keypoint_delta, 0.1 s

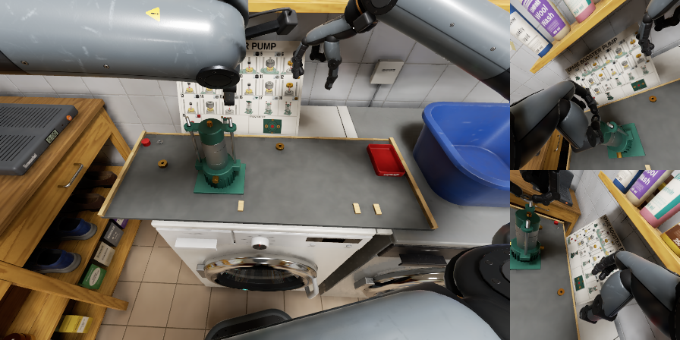R 139 270 498, 1 100 0, -74 1 68, 67, tips 16 5 124, 27 88 125, 6 89 125, -13 41 67. L -56 251 386, 1 100 -1, 28 -1 -96, 5, tips 17 -30 108, 25 -58 109, 6 -45 65, -13 -42 58. Base. Head -12 52. Camera 546, 0 78 62, 100 0 0

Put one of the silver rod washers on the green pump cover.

R499500500504499497497500503t500499500i500500500m500500500r500500500 L454486509501500506500500495t501496499i500504498m500500500r500500500 B500500500
